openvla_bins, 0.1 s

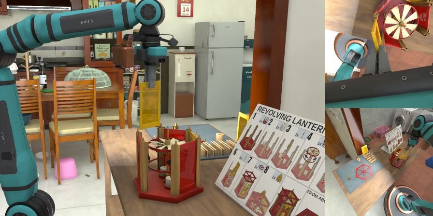R -39 -77 1124, -1 98 21, 67 17 -72, 3. Camera 491, 1 -98 -21

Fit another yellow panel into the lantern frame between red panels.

128 130 129 128 128 128 0
